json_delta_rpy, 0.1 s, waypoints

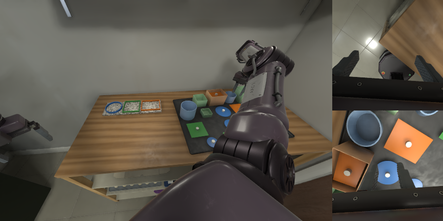R 251 -803 137, 0 0 -100, -100 0 0, 36. L 586 181 185, 0 0 -100, 0 -100 0, 110. Base. Head -42 44. Camera 116 -58 554, 53 -48 -70, -67 -74 0

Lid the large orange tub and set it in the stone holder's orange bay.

{"right": {"position": {"x": -49.0, "y": -9.7, "z": -50.0}, "rotation": {"roll": -0.1, "pitch": 0.2, "yaw": -25.7}}, "left": {"position": {"x": 0.1, "y": -0.4, "z": 0.2}}, "base": {"forward": 0.1, "left": 0.0, "turn_left": 0.0}, "head": {"pan": 0.2, "tilt": 0.0}}
